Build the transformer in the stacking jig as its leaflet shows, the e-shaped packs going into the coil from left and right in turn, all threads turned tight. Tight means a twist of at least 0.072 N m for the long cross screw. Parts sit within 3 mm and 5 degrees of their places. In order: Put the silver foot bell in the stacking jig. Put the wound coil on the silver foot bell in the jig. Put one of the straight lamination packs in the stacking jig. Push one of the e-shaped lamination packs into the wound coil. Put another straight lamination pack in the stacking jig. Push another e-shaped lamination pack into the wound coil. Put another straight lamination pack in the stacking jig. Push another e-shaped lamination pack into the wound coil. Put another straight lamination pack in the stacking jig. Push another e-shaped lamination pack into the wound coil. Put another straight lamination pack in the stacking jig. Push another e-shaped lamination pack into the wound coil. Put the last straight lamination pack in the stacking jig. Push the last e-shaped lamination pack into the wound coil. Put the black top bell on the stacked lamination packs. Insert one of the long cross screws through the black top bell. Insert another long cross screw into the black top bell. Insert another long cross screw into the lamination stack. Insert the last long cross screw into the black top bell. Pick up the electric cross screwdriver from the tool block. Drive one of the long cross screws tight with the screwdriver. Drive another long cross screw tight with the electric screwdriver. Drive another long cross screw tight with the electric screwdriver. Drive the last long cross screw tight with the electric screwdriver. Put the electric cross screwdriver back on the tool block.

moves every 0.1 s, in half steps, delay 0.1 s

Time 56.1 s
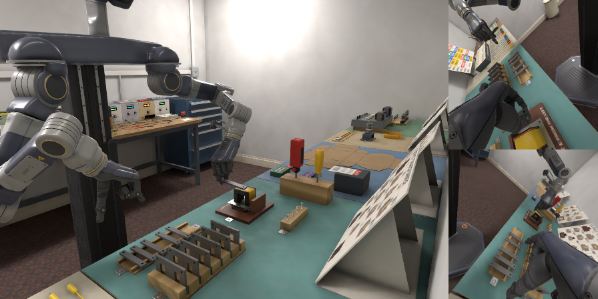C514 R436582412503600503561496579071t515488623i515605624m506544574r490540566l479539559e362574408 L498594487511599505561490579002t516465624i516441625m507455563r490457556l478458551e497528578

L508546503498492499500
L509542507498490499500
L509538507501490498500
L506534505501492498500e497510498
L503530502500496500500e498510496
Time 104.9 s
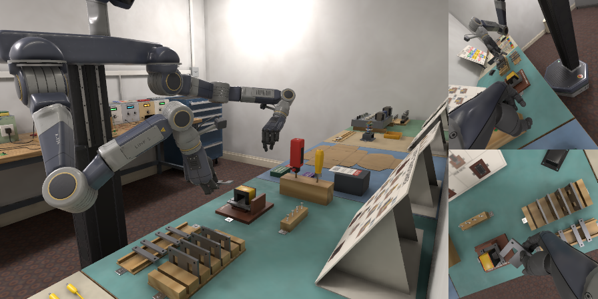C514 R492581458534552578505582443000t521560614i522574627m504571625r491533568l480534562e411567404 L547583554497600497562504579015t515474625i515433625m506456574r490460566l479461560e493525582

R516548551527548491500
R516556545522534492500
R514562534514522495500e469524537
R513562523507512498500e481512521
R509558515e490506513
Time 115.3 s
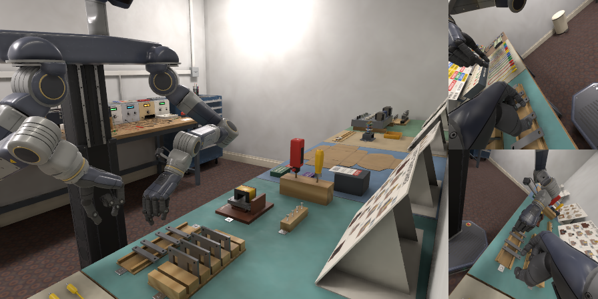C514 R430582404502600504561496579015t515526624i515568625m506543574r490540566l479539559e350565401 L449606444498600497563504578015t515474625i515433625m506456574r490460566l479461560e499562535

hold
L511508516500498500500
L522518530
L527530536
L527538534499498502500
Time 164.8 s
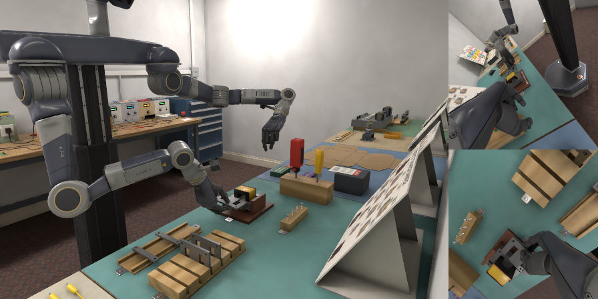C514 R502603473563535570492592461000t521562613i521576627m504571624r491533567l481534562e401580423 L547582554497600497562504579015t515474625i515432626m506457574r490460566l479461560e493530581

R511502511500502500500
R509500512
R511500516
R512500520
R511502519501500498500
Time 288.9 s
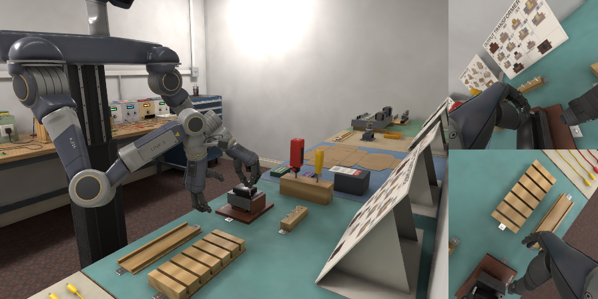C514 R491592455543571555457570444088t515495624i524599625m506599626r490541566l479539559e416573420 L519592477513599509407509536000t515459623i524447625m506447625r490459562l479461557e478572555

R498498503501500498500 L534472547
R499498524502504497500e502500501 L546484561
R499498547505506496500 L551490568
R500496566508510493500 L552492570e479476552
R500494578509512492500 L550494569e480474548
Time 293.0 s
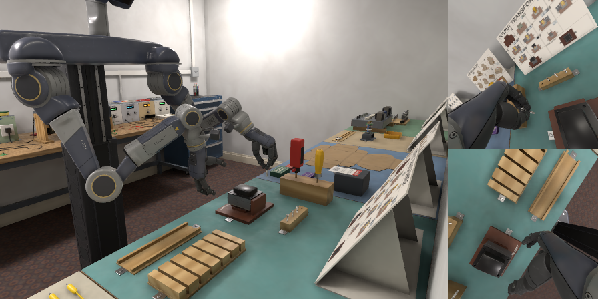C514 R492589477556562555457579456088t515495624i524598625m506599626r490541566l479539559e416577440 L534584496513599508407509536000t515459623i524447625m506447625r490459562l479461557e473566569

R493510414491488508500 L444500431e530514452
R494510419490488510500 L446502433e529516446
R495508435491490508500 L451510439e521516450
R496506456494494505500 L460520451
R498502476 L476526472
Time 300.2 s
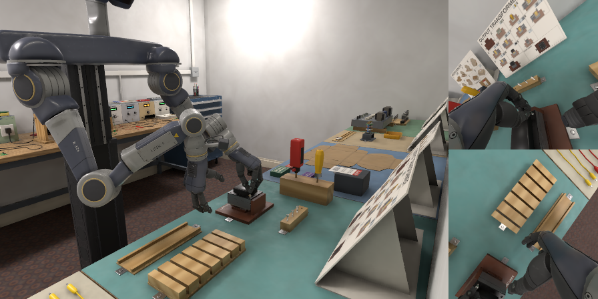C514 R491592455543571556456571444088t515495624i524598625m506599626r490541566l479539559e415576432 L520597476508600505407505536000t515458624i524449626m506448625r490459560l479460554e475573556

Lt500498499i500501499m500499500
Lt500504500i500495500m500494500r500500502l500500502
L497500500t500511500i501488501m500489500r500501505
Lt500513501i500490500m500489501r500501505
Li500490500r500501503l500500502
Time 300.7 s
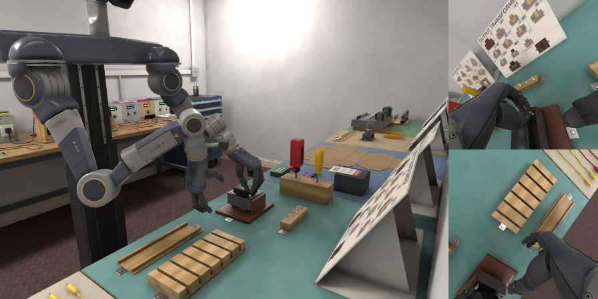C514 R491592455543571556456571444088t515495624i524598625m506599626r490541566l479539559e415576432 L520597476508600505407505536009t515465624i524442626m506440625r490460564l478460557e475573556

Lr500500501
Li500497500
Lm500499500l500500501
hold
hold
Ll501501501
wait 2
L507474498500502500500
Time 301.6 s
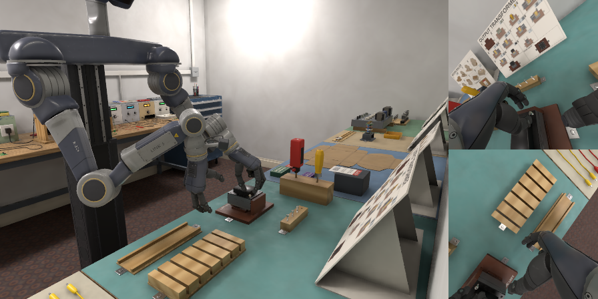C514 R491592455543571556456571444088t515495624i524598625m506599626r490541566l479539559e415576432 L520597476508600505407505536022t515472625i524435626m506434626r490460566l479461560e475573556

L522456494500504500500
L558466487499514504500
L596484481497524508500e564458499
R498500499 L616494478495530509500e570448501
L617502477495530506500e565450495
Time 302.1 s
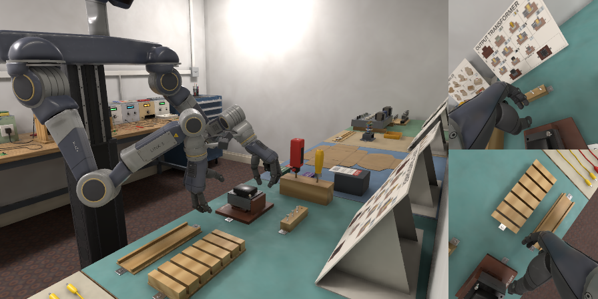C514 R491592455544571556456571444088t515495624i524598625m506599626r490541566l479539559e415576432 L535591473504600503412502547022t515472625i524435626m506434626r490460566l479461560e485568554

L604524480494524505500e545464487
L583546484495518504500
L551552489497510500500
L524544496
L507528501
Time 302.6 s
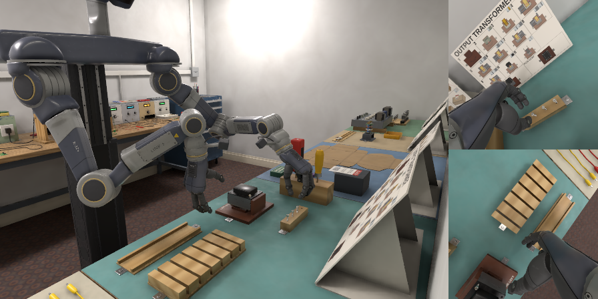C514 R491593454543571556456571444088t515495624i524598625m506599626r490541566l479539559e415576432 L557600468499600500421500562022t515472625i524435626m506434626r490460566l479461560e496559551

L500514500
hold
L497500500
hold
hold
L497514500
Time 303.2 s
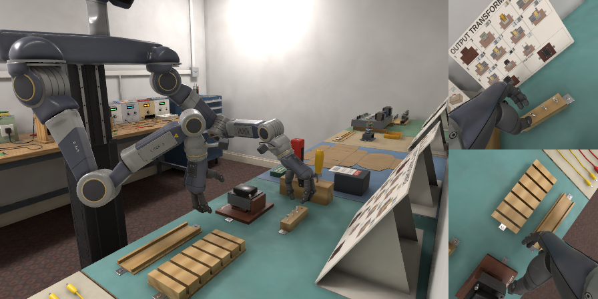C514 R491593454543571556456571444088t515495624i524598625m506599626r490541566l479539559e415576432 L558603468500600500421500561022t515472625i524435626m506434626r490460566l479461560e495561550

L497528500
L497532500
L497524500
L497514500
L497504500
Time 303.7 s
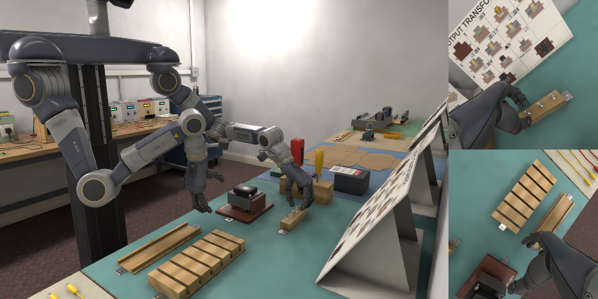C514 R491593454543571556456571444088t515495624i524598625m506599626r490541566l479539559e415576432 L558609468500600500421500561022t515472625i524435626m506434626r490460566l479461560e493563550

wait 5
L498496499
hold
hold
L497498500
hold
Lt500494500i500506500m500506500
hold
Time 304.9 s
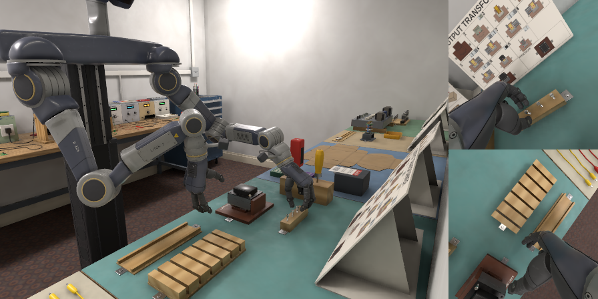C514 R491593454543571556456571444088t515495624i524598625m506599626r490541566l479539559e415576432 L558609468500600500421500561022t515472625i524435626m506434626r490460566l479461560e493563550

Lt500494500i500506500m500506500
Lt500494500i500506500m500506500
Lt500494500i500506500m500506500
Lt500494500i500506500m500506500
Lt500496499i500503499m500501499
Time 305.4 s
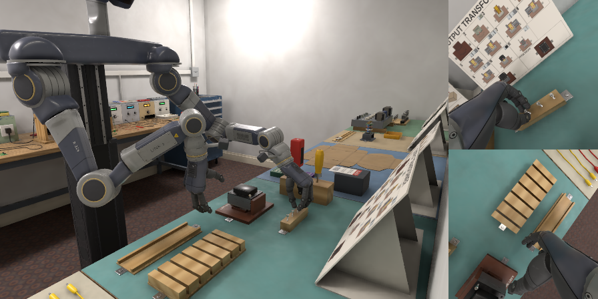C514 R491593454543571556456571444088t515495624i524598625m506599626r490541566l479539559e415576432 L558609468500600500421500561002t515462625i524445626m506445626r490460566l479461560e493563550

Li499502499m500501499r500500499l500500499
L497488500r500500498l500500498
L497470500e515484504
L497454500r500499498l500500498
L497448500
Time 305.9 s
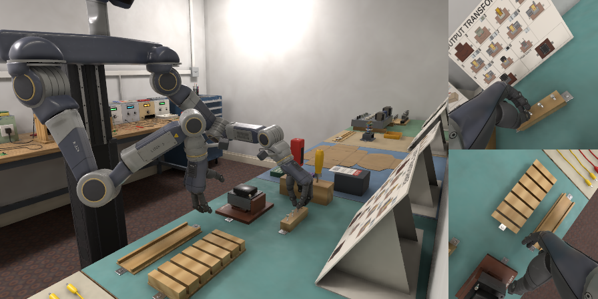C514 R491593454543571556456571444088t515495624i524598625m506599626r490541566l479539559e415576432 L558607468500600500421500561001t515461625i524446626m507445626r490460564l479461558e494562550

L497434500
L494416501
L476416514e516474518
L446436537e491490538
L424462555
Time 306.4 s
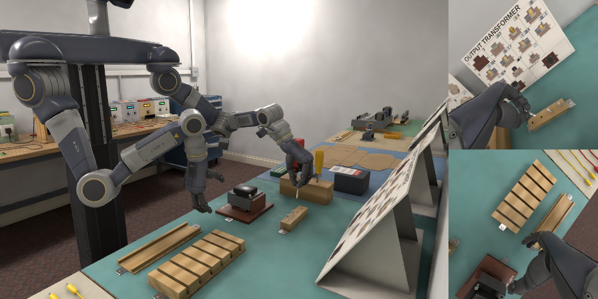C514 R491593454543571556456571444088t515495624i524598625m506599626r490541566l479539559e415577432 L556588470500600500421500561001t515461625i524446626m507445626r490459563l478461557e499556553

L412484564
L411498562e426530549
L416504559
L434514545
L463526525
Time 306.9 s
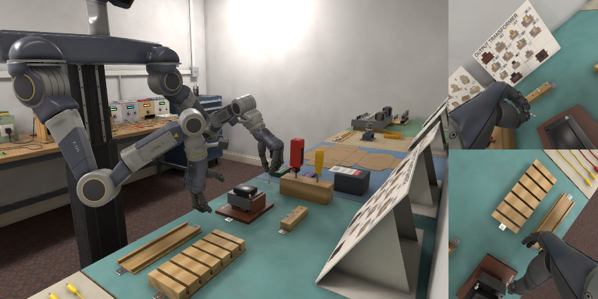C514 R491592455543571556456571444088t515495624i524598625m506599626r490541566l479539559e415576432 L535583486501600499421501561001t515461625i524446626m507445626r490459563l478461557e481563566

L487526507
L496514499
hold
hold
hold
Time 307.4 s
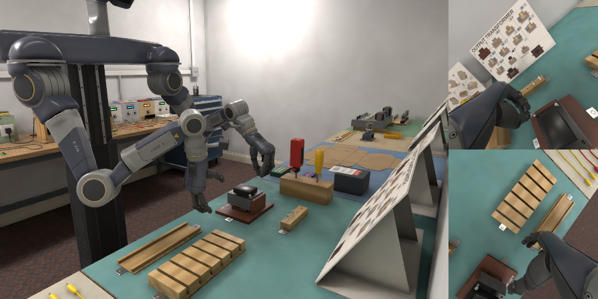C514 R491593454543571556456571444088t515495624i524598625m506599626r490541566l479539559e415576432 L531588488500600500421500561001t515461625i524446626m507445626r490459563l478461557e474566568

hold
L497498500
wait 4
L492512504496500499500
L488522506490500497500
L490518503
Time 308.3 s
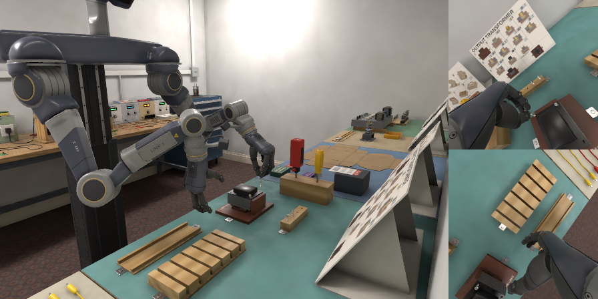C514 R491593454543571556456571444088t515495624i524598625m506599626r490541566l479539559e415576432 L530589489500600499421501561001t515461625i524446626m507445626r490459563l478461557e472567568

L494512501497500498500
L498512499
L498514499
L497514500
L497510500t500497499i500502499m500502499r500500499
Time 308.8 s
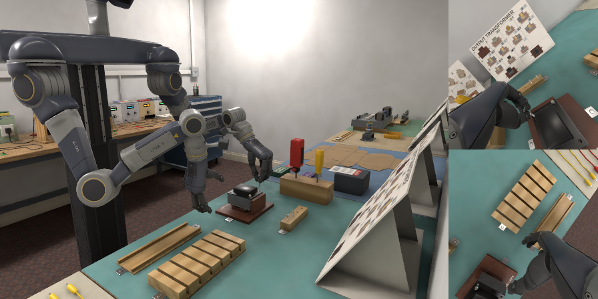C514 R491593454543571556456571444088t515495624i524598625m506599626r490541566l479539559e415576432 L529594489502600495421505561000t515461625i524446626m507445625r490459563l478461557e465570568

L497506500
hold
hold
hold
L497488500500504500500
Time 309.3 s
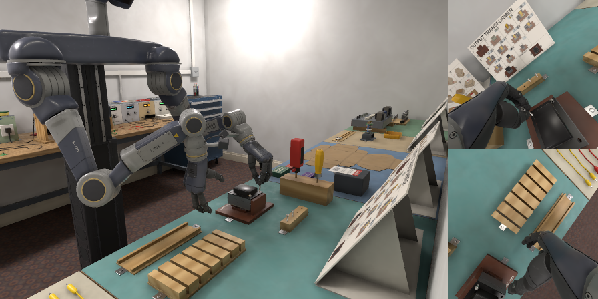C514 R491593454543571556456571444088t515495624i524598625m506599626r490541566l479539559e415576432 L529596489502600495421505561000t515459624i524448625m507447625r490459562l478461557e464570568

L496478499500508500500
L497482500500512500500
L498490499500514500500
L498494499500516500500
L497494500498516499500e513482515
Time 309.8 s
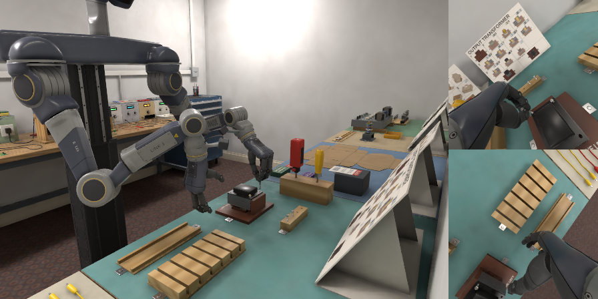C514 R491593454543571556456571444088t515495624i524598625m506599626r490541566l479539559e415576432 L529592489501600495426504567000t515458624i524448625m507447625r490459562l478461557e467568570

L499492502498516499500
L499492502500516500500
L497494500500516500500
L497494500500516500500
L498494499500516500500
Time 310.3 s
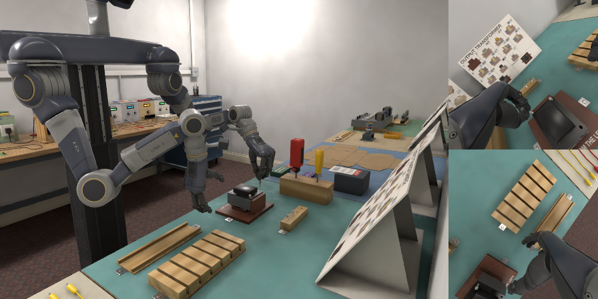C514 R491593454543571556456571444088t515495624i524598625m506599626r490541566l479539559e415576432 L529591489500600494438505578000t515458624i524448625m507447625r490459562l478461557e470564573

L498494499500514500500
L497494500500508500500
hold
hold
hold
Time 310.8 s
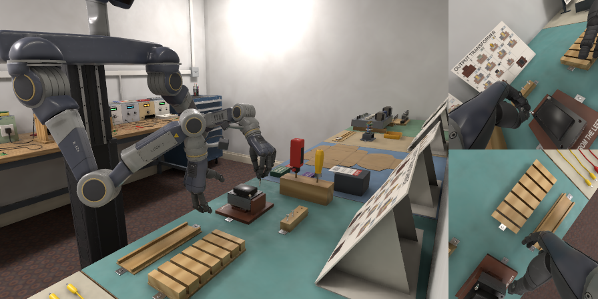C514 R491593454543571556456571444088t515495624i524598625m506599626r490541566l479539559e415576432 L529590489500600494445505584000t515458624i524448625m507447625r490459562l478461557e472561575

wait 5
L497508498507500498500
L495516496512500497500
L495516496512500497500
L497516498511500496500
L497514498507500498500
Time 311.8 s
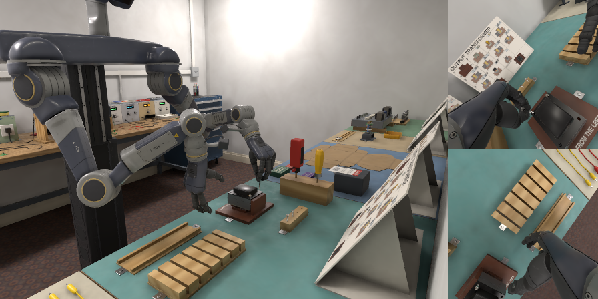C514 R491593454543571556456571444088t515495624i524598625m506599626r490541566l479539559e415576432 L529593489502600502445499584000t515458624i524448625m507447625r490459562l478461557e474561573

L497512498
L497510500
L497510500
L497510500
L497510500
